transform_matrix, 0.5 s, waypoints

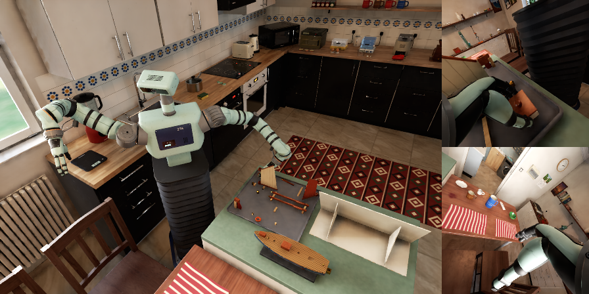R 312 -444 541, 0 0 -100, 100 0 0, 81, tips 13 -10 103, 18 89 104, 3 90 105. L 118 491 34, -35 -21 -91, -51 86 0, 48, tips 15 -9 106, 19 -70 106, 3 -68 107. Base. Camera 1267 -38 1164, -79 19 -58, 28 96 -7
right matrix: -0.002 1.000 0.000 0.312 1.000 0.002 -0.001 -0.444 -0.001 0.000 -1.000 0.541; gripper: 0.081; thumb: 0.013 -0.010 0.103; index: 0.018 0.089 0.104; middle: 0.003 0.090 0.105
left matrix: -0.786 -0.512 -0.347 0.118 -0.468 0.859 -0.207 0.491 0.404 0.000 -0.915 0.034; gripper: 0.048; thumb: 0.015 -0.009 0.106; index: 0.019 -0.070 0.106; middle: 0.003 -0.068 0.107
base: 0.000 0.000 0.000

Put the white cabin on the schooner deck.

right matrix: -0.002 1.000 -0.001 0.312 1.000 0.002 0.000 -0.444 0.000 -0.001 -1.000 0.541
left matrix: -0.753 -0.578 -0.314 0.132 -0.532 0.816 -0.227 0.518 0.387 -0.004 -0.922 0.075; gripper: 0.033; thumb: 0.016 -0.035 0.102; index: 0.018 -0.054 0.104; middle: 0.003 -0.057 0.105
